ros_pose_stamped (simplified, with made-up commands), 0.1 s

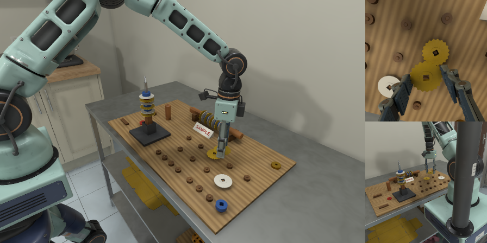R 548 -191 87, 1 -1 -100, 84 55 0, 55. Base. Camera 92 -548 510, 54 68 -50, 79 -62 1
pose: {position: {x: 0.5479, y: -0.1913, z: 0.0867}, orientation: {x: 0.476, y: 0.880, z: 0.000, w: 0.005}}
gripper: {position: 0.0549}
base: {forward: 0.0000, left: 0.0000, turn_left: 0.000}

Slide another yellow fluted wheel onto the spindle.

pose: {position: {x: 0.5351, y: -0.1532, z: 0.1207}, orientation: {x: 0.495, y: 0.869, z: -0.001, w: 0.000}}
gripper: {position: 0.0473}
base: {forward: -0.0001, left: -0.0001, turn_left: 0.000}
